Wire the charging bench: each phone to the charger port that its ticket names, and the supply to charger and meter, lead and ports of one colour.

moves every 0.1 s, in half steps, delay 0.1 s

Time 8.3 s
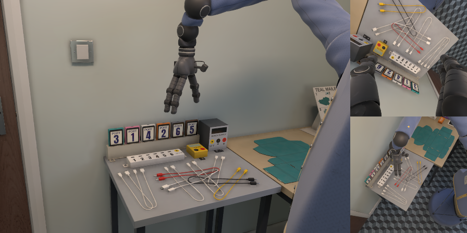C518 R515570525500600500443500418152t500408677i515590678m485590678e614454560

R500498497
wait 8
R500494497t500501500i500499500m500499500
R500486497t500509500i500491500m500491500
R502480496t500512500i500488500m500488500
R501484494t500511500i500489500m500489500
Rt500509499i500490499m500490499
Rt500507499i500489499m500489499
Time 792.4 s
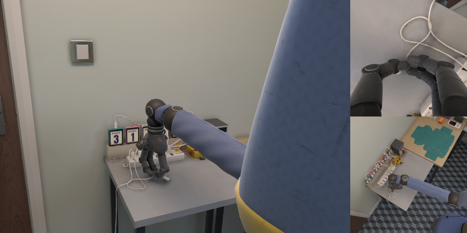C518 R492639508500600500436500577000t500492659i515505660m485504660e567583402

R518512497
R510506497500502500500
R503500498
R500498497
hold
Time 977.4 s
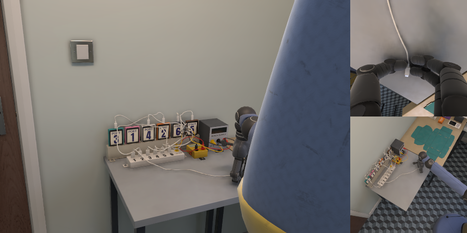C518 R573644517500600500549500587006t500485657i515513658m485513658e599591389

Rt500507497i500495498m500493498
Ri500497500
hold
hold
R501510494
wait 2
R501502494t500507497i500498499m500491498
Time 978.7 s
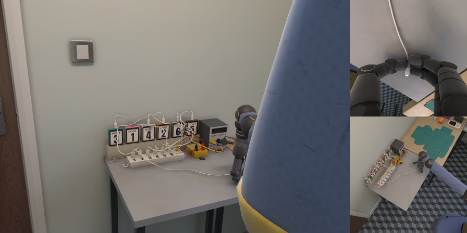C518 R573641516500600500549500587001t500487658i515507657m485514660e600592388

R500484497t500509495i500497500
hold
hold
Rt500508495
Rt500506497i500500501m500494499
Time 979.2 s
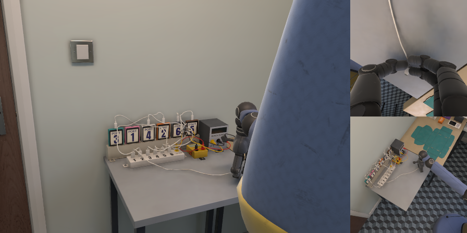C518 R573639516500600500549500587000t500487659i515506658m485511659e600591389

Rt500505497m500495499
hold
Rm500495499
hold
R499494498
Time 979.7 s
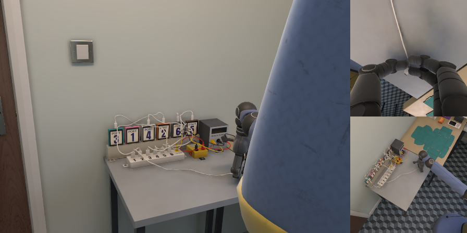C518 R573639516500600500549500587000t500487660i515507659m485510660e600591389

R496488498501500502500
R485478496503502505500
R473470493507502507500
R456462490513502508500
R445458488517504510500
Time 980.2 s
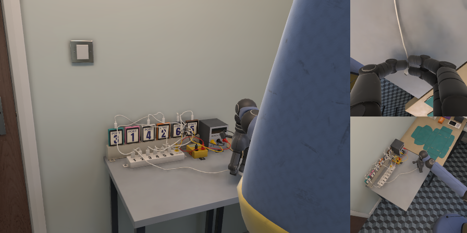C518 R568634515496600505550498586000t500487660i515507659m485510660e596592385

R436456489521508509500
R433458492523510508500
R431458493526510509500t500507496i500499499
R428460495527510510500t500508495i500498499m500494498
R428462495529508509500t500509495i500497499
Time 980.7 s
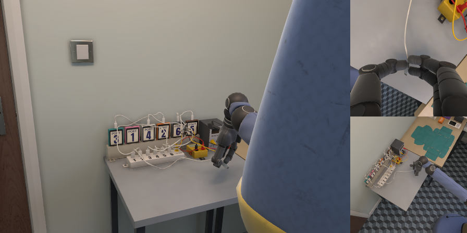C518 R550623514489596526558484580000t500487660i515507658m485510660e596594377

R426462496527508507500t500510494i500497498m500492497
R429464497527508510500t500511493i500496498m500491496
R428462499528506512500t500512492i500495498m500490496
R428464499526504513500
R428464502525502511500
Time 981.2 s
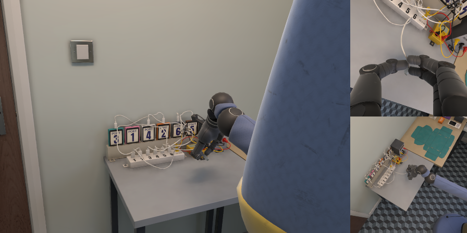C518 R529613515483584551565471570000t500488661i515504658m485509660e607594377

R426466506525502511500m500490496
R427466511526500513500e497498507
R426468513525498514500e474502491
R426470513522496514500e460504485
R424470515520494515500e453504479
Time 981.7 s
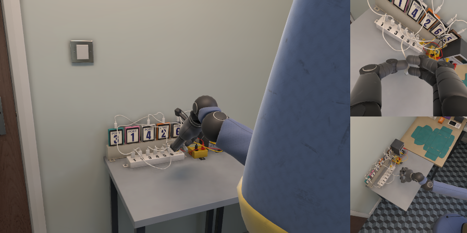C518 R511606519476571566568464564000t500487661i515504658m485509660e606593380

R426472516522492517500e457504477
R428472517523490518500
R428472517521490519500
R431472520519488520500
R431474524518488522500
